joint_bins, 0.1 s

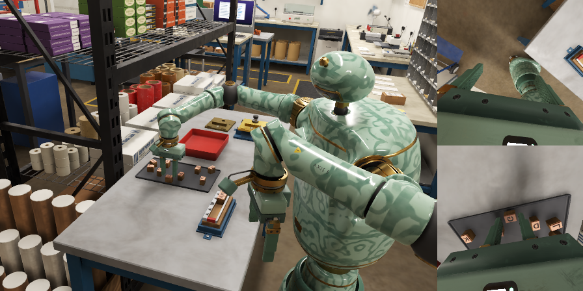R joints 104 46 -105 85 -115 94 -56, 563 -297 46, 0 0 -100, 91 -41 0, 34. L joints 153 66 -120 123 156 -118 93, 382 304 246, 0 0 -100, 0 -100 0, 110. Torso joints 264. Base. Camera 574 851 721, -15 -89 -44, -99 14 6

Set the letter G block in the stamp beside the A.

125 128 128 128 128 125 129 79 128 128 128 128 128 128 128 255 128 128 128 128
